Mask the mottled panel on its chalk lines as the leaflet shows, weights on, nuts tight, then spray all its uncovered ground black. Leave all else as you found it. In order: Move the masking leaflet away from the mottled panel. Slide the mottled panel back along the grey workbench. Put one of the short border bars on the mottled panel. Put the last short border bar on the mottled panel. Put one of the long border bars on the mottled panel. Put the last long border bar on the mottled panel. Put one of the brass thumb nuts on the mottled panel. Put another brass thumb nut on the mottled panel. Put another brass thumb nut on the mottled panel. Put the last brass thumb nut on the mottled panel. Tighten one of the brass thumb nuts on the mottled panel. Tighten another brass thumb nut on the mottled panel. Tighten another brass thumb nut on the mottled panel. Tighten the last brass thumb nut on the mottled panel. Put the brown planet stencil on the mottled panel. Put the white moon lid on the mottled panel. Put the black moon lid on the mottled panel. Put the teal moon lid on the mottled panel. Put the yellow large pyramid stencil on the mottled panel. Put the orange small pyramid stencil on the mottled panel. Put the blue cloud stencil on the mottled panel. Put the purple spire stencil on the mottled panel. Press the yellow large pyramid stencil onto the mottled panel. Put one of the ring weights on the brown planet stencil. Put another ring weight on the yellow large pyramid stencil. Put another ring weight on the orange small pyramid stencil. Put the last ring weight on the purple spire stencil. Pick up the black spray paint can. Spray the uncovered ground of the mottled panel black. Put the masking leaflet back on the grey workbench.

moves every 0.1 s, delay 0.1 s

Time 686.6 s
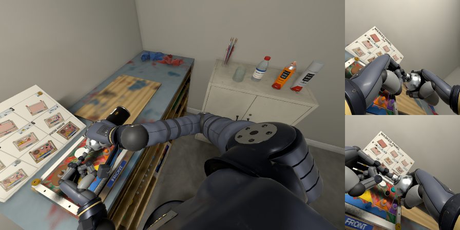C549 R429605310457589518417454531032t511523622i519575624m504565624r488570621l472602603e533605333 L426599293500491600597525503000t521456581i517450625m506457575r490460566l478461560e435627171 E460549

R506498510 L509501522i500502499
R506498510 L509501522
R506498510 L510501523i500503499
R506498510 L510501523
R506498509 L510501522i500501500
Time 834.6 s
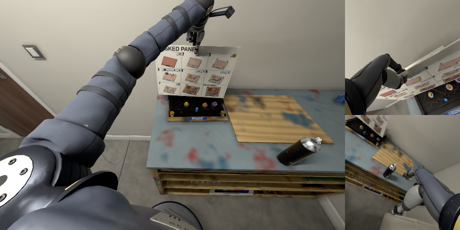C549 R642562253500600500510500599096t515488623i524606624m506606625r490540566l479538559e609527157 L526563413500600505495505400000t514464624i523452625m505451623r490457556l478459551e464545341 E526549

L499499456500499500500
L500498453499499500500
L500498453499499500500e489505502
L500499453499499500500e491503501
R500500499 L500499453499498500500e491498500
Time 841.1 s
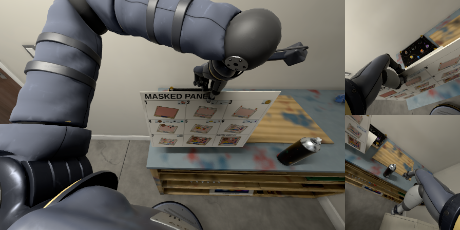C549 R642562253500600500510500599096t515488623i524606624m506606625r490540566l479538559e609527158 L526563326500600503504504400000t513464623i522451625m505451623r490457556l478459551e454511332 E526549

hold
hold
hold
hold
hold
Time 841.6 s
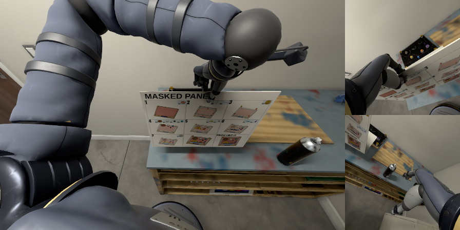C549 R642562253500600500510500599096t515488623i524606624m506606625r490540566l479538559e609527158 L526563326500600503504504400000t514464623i523451625m505451623r490457556l478459551e454511332 E526549

hold
hold
L500509496e502496498
L500519493501501500500e504491495
L500524492e506488492
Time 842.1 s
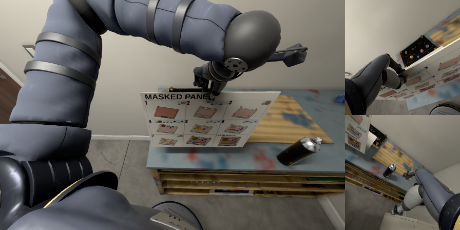C549 R642562253500600500510500599096t515488623i524606624m506606625r490540566l479538559e609527158 L526564325500600503504503400000t514464623i523451625m505451623r490457556l478459551e454511332 E526549

L500525492501501500500e509492494
L499526491e511502500
L499526493501500500500e512508503
L500524500e509511505
L500520509499501500500e501512506
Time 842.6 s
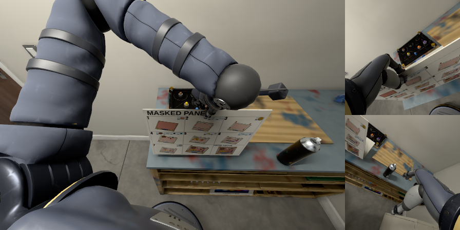C549 R642562253500600500510500599096t515488623i524606624m506606625r490540566l479538559e609527158 L526579321500600505503505400000t514464623i523451625m505451623r490457556l478459551e459509331 E526549

L500513518498501500500e491511507
L500508525497500500500e486510507
L499506528497500500500e485510507
L500508528497500499500
L500510528497500500500e487517508
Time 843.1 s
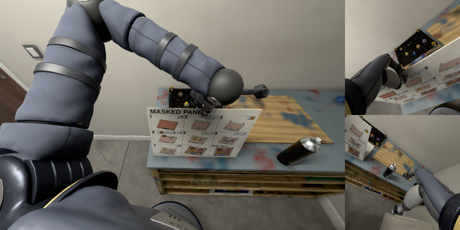C549 R642562253500600501510499599096t515488623i524606624m506606625r490540566l479538559e609527158 L526586332500600501502501400000t514464623i523451625m505451623r490457556l478459551e455516335 E526549

L500512527497500500500
L500513525497500500500t505479492i499505498m499510494
L500513523497500500500
L500512518
L500510512499500500500t503483494i499504499m498507496
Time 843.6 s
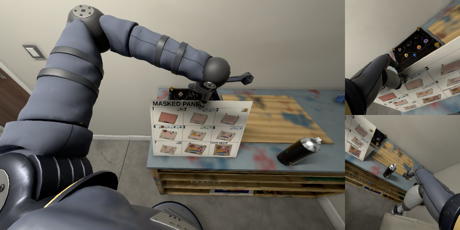C549 R642562253500600501510499599096t515488623i524606624m506606625r490540566l479538559e609527158 L526591346500600494502494400000t514464624i524448626m508451623r490457556l478459551e449523338 E526549

L500507505t501494498i499502499m499502499
L500505500t500501500i499500500m500499500
Lt500502500i499499500m500499499
Lt500503500i500498500m501497499
Lt500503500i500496500m501496500
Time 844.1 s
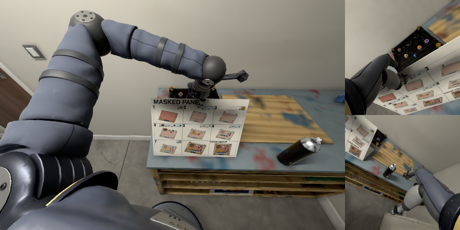C549 R642562253500600500510500599096t515488623i524606624m506606625r490540566l479538559e609527158 L526593350500600492503492400004t514467624i523447627m508449623r490457556l478459551e448525339 E526549

Lt501511500i500483499m501486502r500502504l500500503
Lt501521500i500471497m500480502r500501503l500501503
Lt501516500i500472495m498481502r500502507l501502506
Lt500506500i500485497m498488501r500500504l500501503
Lt500498501i500500501m498495501r500500504
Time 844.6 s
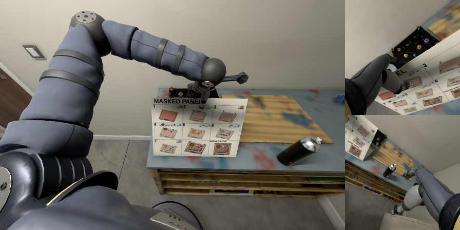C549 R642562253500600500510500599096t515488623i524606624m506606625r490540566l479538559e609527158 L526593349500600493502493400045t515485624i523422624m509429625r490459560l478460554e449525339 E526549

Li500506502r500500502l500500502
Lt500498500r500500502
hold
Lr500501501l501500502
Lr500501501
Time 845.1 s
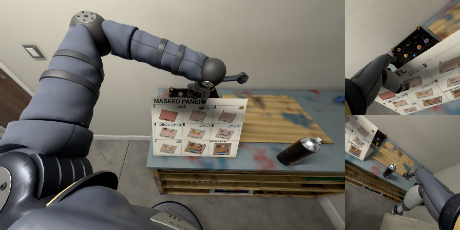C549 R642562253500600500510500599096t515488623i524606624m506606625r490540566l479538559e609527158 L526593349500600493502493400044t515483624i523423625m507424626r490459565l478460558e449525339 E526549

Lr500501501
hold
Lt500501500i500499500m500499500
L500491500t500504500i500496500m500496500
L500477501
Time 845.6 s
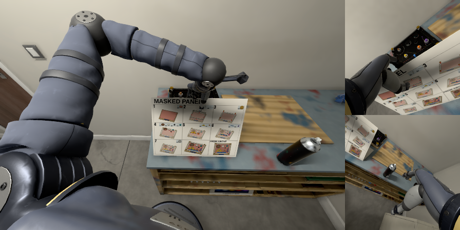C549 R642562253500600500510500599096t515488623i524606624m506606625r490540566l479538559e609527158 L526593349500600493502493400044t515483624i523423625m507423626r490460566l479460560e449525339 E526549

L500460502e495480493
L500447502e494474490
L499448501e495477490
L499461500
L500477500
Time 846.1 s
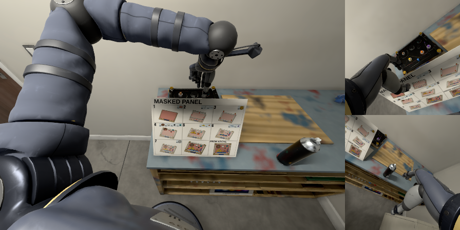C549 R642563253500600500510500599096t515488623i524606624m506606625r490540566l479538559e609527158 L526572350500600493502493400052t515486624i523420625m507420626r490460566l479460560e446516335 E526549

hold
L500499501
hold
hold
hold
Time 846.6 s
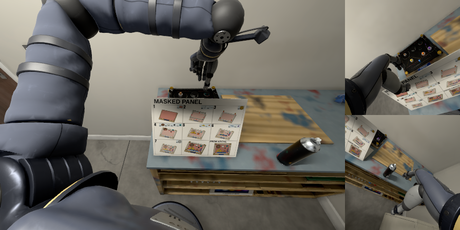C549 R642563253500600500510500599096t515488623i524606624m506606625r490540566l479538559e609527157 L526566350500600493502493400052t515486624i523420625m507420626r490460566l479460560e446513333 E526549

hold
L499501500
hold
hold
hold
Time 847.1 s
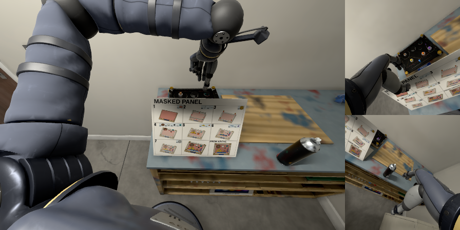C549 R642563253500600500510500599096t515488623i524606624m506606625r490540566l479538559e609527158 L526566350500600493502493400052t515486624i523420625m507420626r490460566l479460560e445513334 E526549

hold
hold
hold
hold
hold
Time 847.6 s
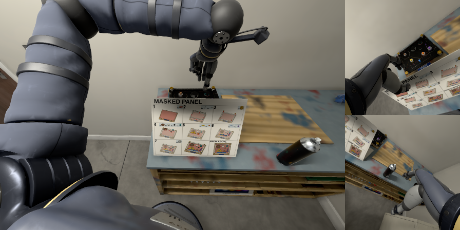C549 R642563253500600500510500599096t515488623i524606624m506606625r490540566l479538559e609527158 L526566350500600493502493400052t515486624i523420625m507420626r490460566l479460560e445513334 E526549

hold
hold
hold
hold
hold
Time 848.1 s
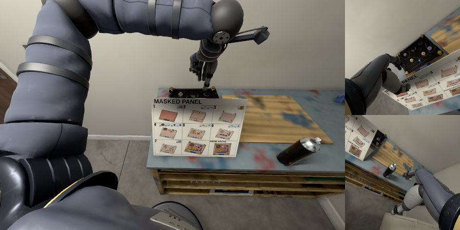C549 R642563253500600500510500599096t515488623i524606624m506606625r490540566l479538559e609527158 L526566350500600493502493400052t515486624i523420625m507420626r490460566l479460560e445513334 E526549

hold
hold
hold
hold
hold
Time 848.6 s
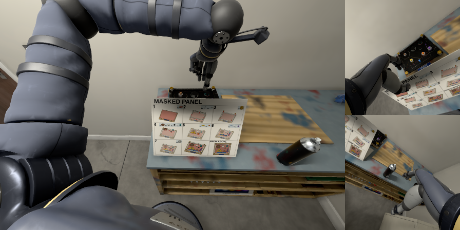C549 R642563253500600500510500599096t515488623i524606624m506606625r490540566l479538559e609527158 L526566350500600493502493400052t515486624i523420625m507420626r490460566l479460560e445513334 E526549

hold
hold
hold
hold
hold
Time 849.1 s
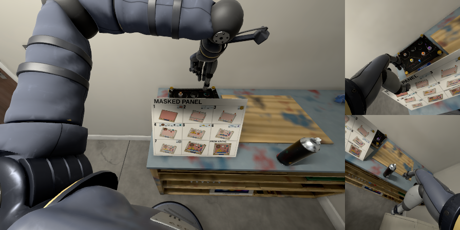C549 R642563253500600500510500599096t515488623i524606624m506606625r490540566l479538559e609527158 L526566350500600493502493400052t515486624i523420625m507420626r490460566l479460560e445513334 E526549

hold
hold
hold
hold
hold
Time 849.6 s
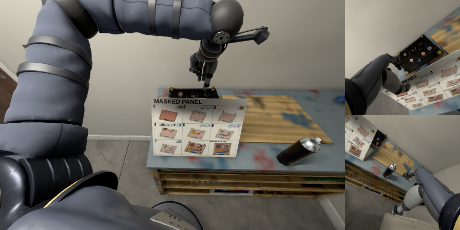C549 R642563253500600500510500599096t515488623i524606624m506606625r490540566l479538559e609527158 L526566350500600493502493400052t515486624i523420625m507420626r490460566l479460560e445513334 E526549

hold
hold
hold
hold
hold
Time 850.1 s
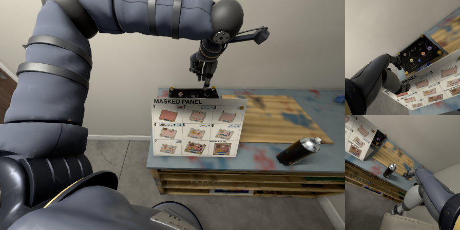C549 R642563253500600500510500599096t515488623i524606624m506606625r490540566l479538559e609527158 L526566350500600493502493400052t515486624i523420625m507420626r490460566l479460560e445513334 E526549

hold
hold
hold
hold
hold
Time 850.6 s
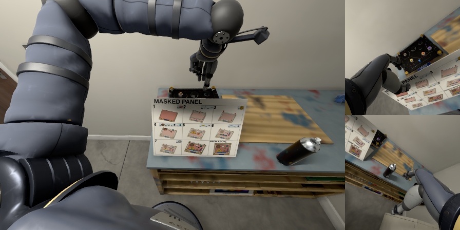C549 R642563253500600500510500599096t515488623i524606624m506606625r490540566l479538559e609527158 L526566350500600493502493400052t515486624i523420625m507420626r490460566l479460560e445513334 E526549

done
